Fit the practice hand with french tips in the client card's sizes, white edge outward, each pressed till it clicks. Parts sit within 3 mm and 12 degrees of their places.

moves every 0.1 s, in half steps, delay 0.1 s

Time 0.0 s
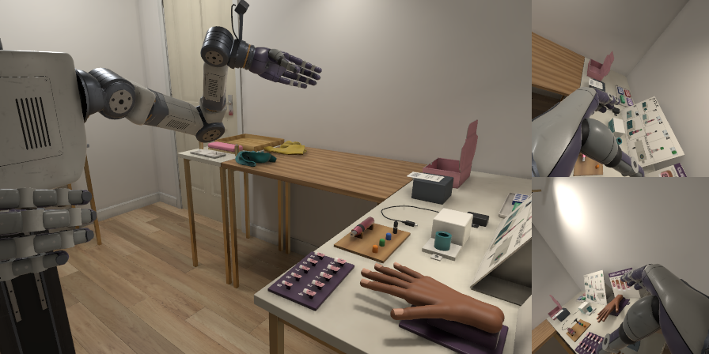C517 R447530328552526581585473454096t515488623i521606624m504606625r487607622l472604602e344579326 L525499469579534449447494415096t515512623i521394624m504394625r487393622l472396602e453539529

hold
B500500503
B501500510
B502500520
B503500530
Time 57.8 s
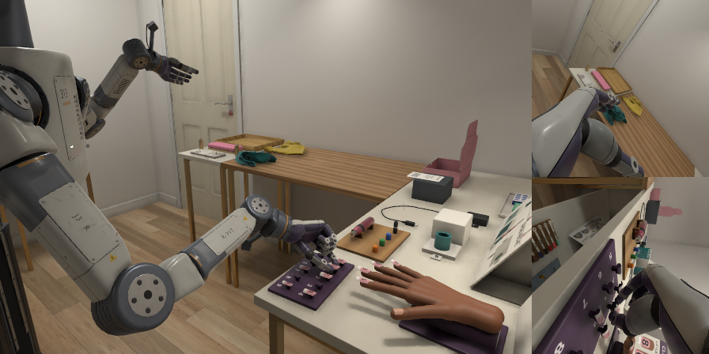C517 R537607430565561454559498581004t515532624i516560626m507543573r490541565l478539558e449581362 L433499579587534535539494408096t515512623i521394624m504394625r487393622l472396602e343539554

R512454450500490500500
R514460426500478500500
R518470412500470500500
R519478410500464500500
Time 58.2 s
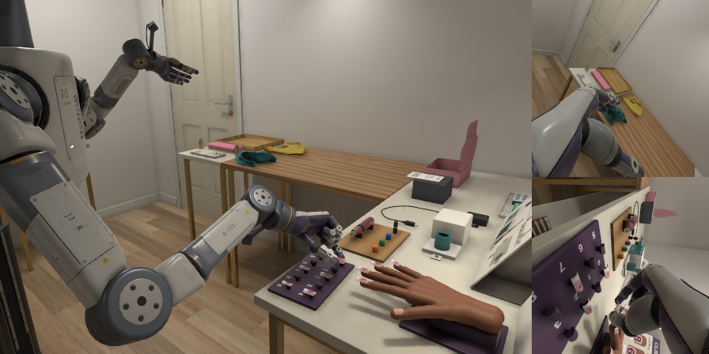C517 R539599422568561459553498585004t515532624i516560626m507543573r490541565l478539558e451578352 L433500579587534535539494408096t515512623i521394624m504394625r487393622l472396602e343539554

R518486416500462500500
R518490418500460500500
R518492420500460502500
R520494420500462502500
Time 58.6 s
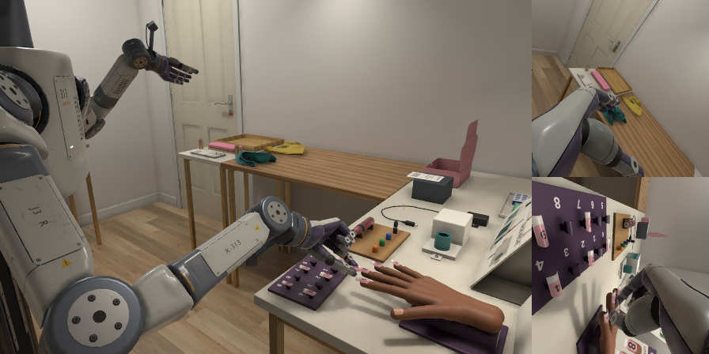C517 R543595405576561477529499596004t515532624i516560626m507543573r490541565l478539558e451565328 L433499579587534535539494408096t515512623i521394624m504394625r487393622l472396602e343539554

R520496428502468500500
R518500438502476500500
R516500448500478502500
R516500452500484502500e526406476
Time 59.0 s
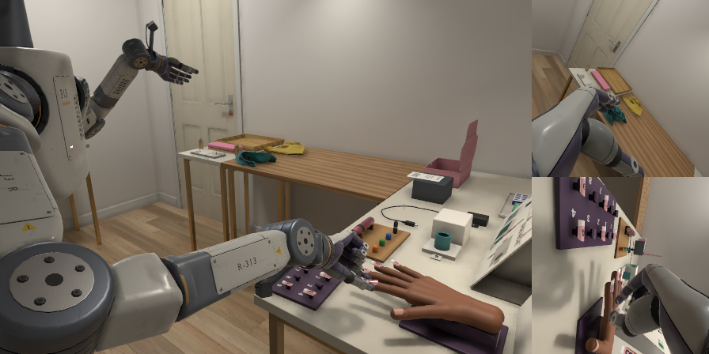C517 R547595392579561495507498600004t515532624i516560626m507543573r490541565l478539558e453547313 L433499579587534535539494408096t515512623i521394624m504394625r487393622l472396602e343539554

R514500460502492500500
R510504470500496500500e512456494
R510502476500496500500e504480496
R510502478500496500500e494504496
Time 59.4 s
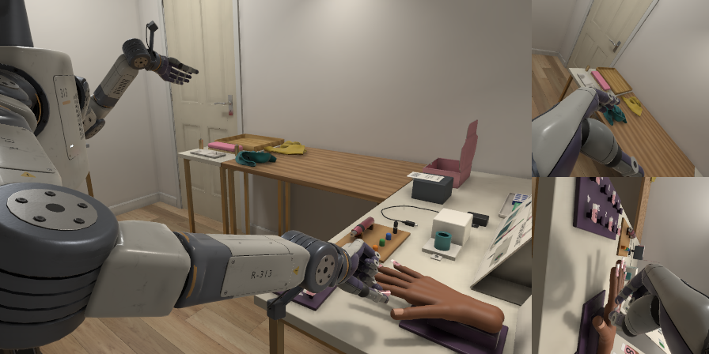C517 R550595384579561502499498600004t515532624i516560626m507543573r490541565l478539558e457532309 L433499579587534535539494408096t515512623i521394624m504394625r487393622l472396602e343539554

R512502478e490522498
R512506482500498502500e492526502
R514506484e494522504
Re496512502
